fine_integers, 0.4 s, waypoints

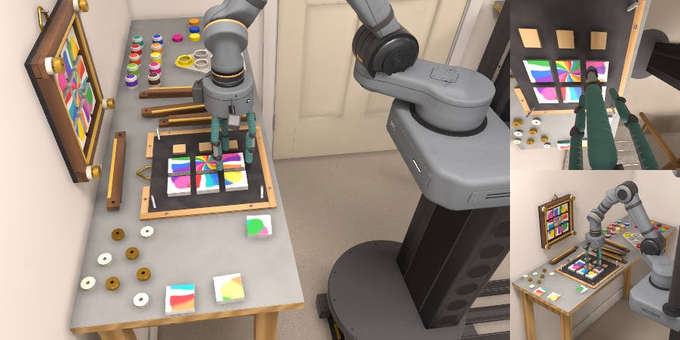R 509 -56 58, 0 0 -100, -72 -70 0, 64. Camera 544 667 700, -9 -72 -69, -99 12 0
50884,-5586,5808,-28928,12178,-43,6391

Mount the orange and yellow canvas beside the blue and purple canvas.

52185,5394,6215,-29005,12133,10,6390
